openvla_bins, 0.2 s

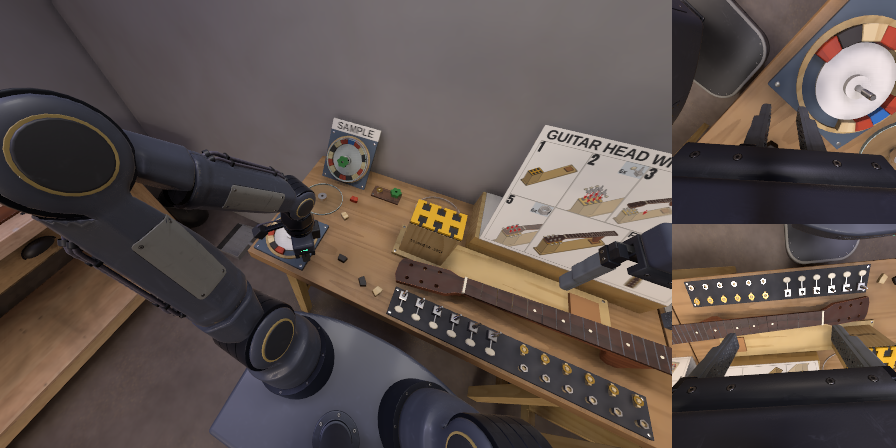R 382 101 326, 0 58 82, -90 -36 25, 110. L -84 75 658, 0 57 82, -25 -80 55, 30. Base. Camera 649, 0 -57 -82

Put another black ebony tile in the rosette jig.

128 128 128 128 128 128 255 157 136 122 129 89 72 69 128 128 128
